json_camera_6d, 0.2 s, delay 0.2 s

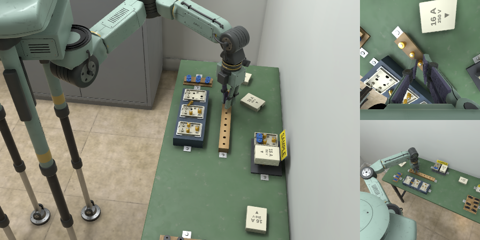R 164 -67 1421, -1 72 70, 67 52 -53, 14. Base. Camera 993, 1 -72 -70
{"arm": {"position": [0.164, -0.067, 1.421], "rotation": [0.738, -0.467, 0.487, 0.675, 0.517, -0.527], "gripper": 0.014}, "base": [0.000, 0.000, 0.000]}

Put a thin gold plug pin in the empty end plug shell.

{"arm": {"position": [0.164, -0.067, 1.421], "rotation": [0.739, -0.467, 0.485, 0.674, 0.515, -0.530], "gripper": 0.007}, "base": [0.000, 0.000, 0.000]}
